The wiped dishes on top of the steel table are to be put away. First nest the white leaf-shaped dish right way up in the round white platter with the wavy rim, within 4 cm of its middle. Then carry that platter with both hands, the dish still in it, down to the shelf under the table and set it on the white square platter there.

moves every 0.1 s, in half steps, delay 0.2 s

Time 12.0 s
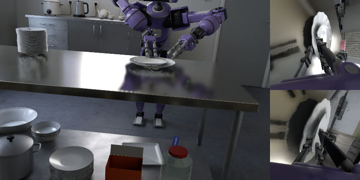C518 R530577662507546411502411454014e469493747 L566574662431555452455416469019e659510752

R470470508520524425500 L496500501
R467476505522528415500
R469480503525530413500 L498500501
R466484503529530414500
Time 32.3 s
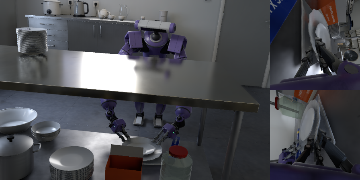C518 R502732662559545433462589527007e455650767 L553732657429545446458411482013e618662761

R500506500501498504500 L497508497500500494500
R502506499504500505500 L499508496502500493500
R499506498504500505500 L499508496503500492500
R499506498504498505500 L499508498505500493500
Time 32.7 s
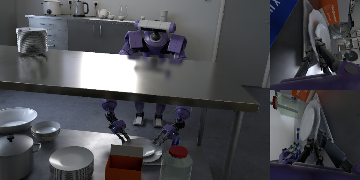C518 R502735662559547434463588529007e457650766 L553735657429546446458411480013e616662760

R500506500505498503500 L499508498505500493500
R501506502507498502500 L502508499505502493500
R500504500 L500506500503504495500
R500504500503496503500 L499506498502504496500
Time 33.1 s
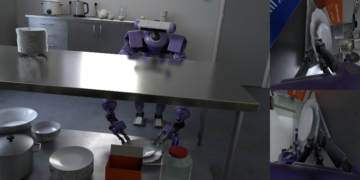C518 R502736662558549435463587533006e458649764 L553736657431549448457413475012e616661758

R500506500 L498506501
R500506500e510506497 L498508501
R500496500500500500500e497500500 L500498500499502498500
R500496500500498503500e493494495 L500498500499502496500
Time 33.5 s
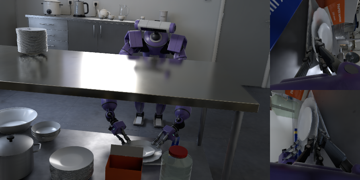C518 R501737662559550436464586535006e459649763 L553737657431550449457414473010e615661757

R500498500e496494495
Re496496495 L500500500498504494500
L500500500
hold
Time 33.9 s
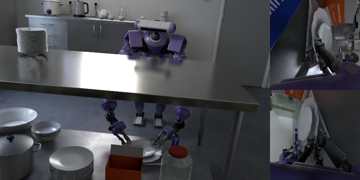C518 R501737662559550437464587535006e459649763 L553737657430550449458413472010e615660757

R500500500498496504510 L498500501499504496510
R502500499500496506507 L498500501498504494507
hold
hold
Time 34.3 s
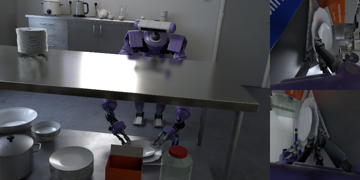C518 R501737662559550437464587535006e459649763 L553737657430550449458414472010e615660757

hold
hold
hold
R498500504 L504498502
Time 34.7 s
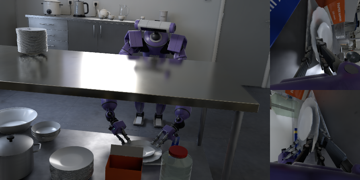C518 R502737661559551437462586534012e459648762 L553737657431551449456414474017e616660756

R494496508 L507496505
R488490513 L512490508
R483486520 L516482513
R478480524 L523478517
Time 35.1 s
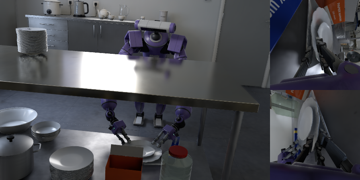C518 R501736662559551437462586534012e458648763 L554736657431552449455414474017e617660757

R480474525500500500527 L524476522500500500523
R483470536 L523470530
R488464547499498498540 L522464544498500501540
R490462562499498498540 L520464560500500503540
